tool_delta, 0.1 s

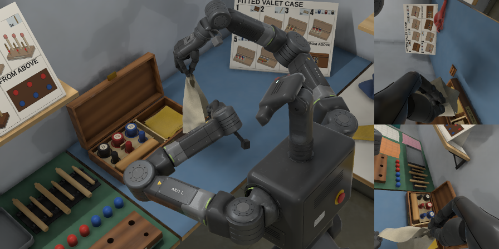R -52 1133 1430, 0 100 0, -99 0 -13, 0, tips 15 40 124, 24 47 124, 6 48 126, -10 43 56, -22 42 51. L 8 1290 1347, -61 72 33, -50 -3 -86, 0, tips 16 -36 125, 25 -49 125, 7 -49 127, -10 -43 56, -22 -42 51. Base. Camera 1496, -3 69 72, 100 5 0

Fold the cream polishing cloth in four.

R497499504500500490500t504529486i494488494m498485490r500500500l500500500 L506498481502507503500t503468486i493515493m497516491r500500500l500500500 B500500500
